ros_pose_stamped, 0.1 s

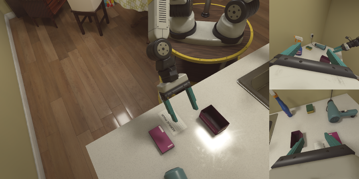R 714 -45 130, 49 49 -72, 71 -71 0, 86. L 483 317 269, 95 -30 -7, -31 -95 -4, 110. Camera 1065 -72 785, -52 -24 -82, -27 96 -11
right_pose: {position: {x: 0.7144, y: -0.0449, z: 0.1300}, orientation: {x: -0.856, y: -0.354, z: -0.349, w: 0.144}}
right_gripper: {position: 0.0858}
left_pose: {position: {x: 0.4833, y: 0.3166, z: 0.2689}, orientation: {x: 0.721, y: -0.128, z: 0.675, w: 0.091}}
left_gripper: {position: 0.1100}

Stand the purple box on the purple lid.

right_pose: {position: {x: 0.6849, y: -0.0029, z: 0.1284}, orientation: {x: -0.856, y: -0.355, z: -0.348, w: 0.145}}
left_pose: {position: {x: 0.4831, y: 0.3168, z: 0.2689}, orientation: {x: 0.720, y: -0.129, z: 0.676, w: 0.090}}
